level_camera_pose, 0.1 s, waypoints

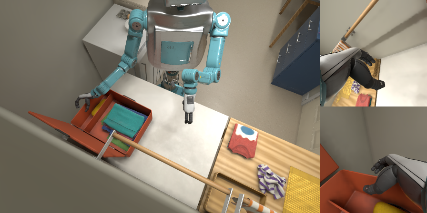R -526 1144 497, -34 64 -69, -90 0 44, 54, tips 15 12 124, 21 81 125, 4 82 125. L 154 901 355, 1 98 -17, -8 17 98, 65, tips 15 -7 124, 21 -87 125, 4 -87 125. Base. Camera 1278, 1 91 41, 100 -2 0
R368786374466564431410500544054t500500500i500500500m500500500 L538725339501598483492517598065t500500500i500500500m500500500 B500500500

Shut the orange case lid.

R368787375466564431410500544055t500501500 Lm500499500
